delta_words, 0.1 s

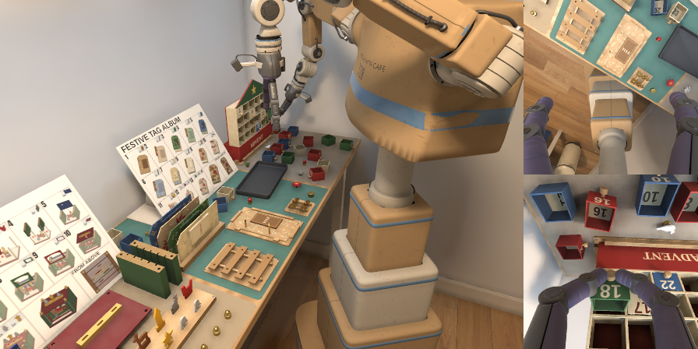R 63 542 1510, -44 87 22, -45 0 -89, 7, tips 0 -12 146, 0 12 147. L 9 298 828, 0 100 0, -14 0 99, 126, tips 0 75 146, 0 -74 147. Base. Camera 679, -2 49 87, 100 5 0

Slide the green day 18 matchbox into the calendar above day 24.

R left 3 up 1 away 2 tipaway 0 close 7t500505498i500494498 L right 0 B500500500
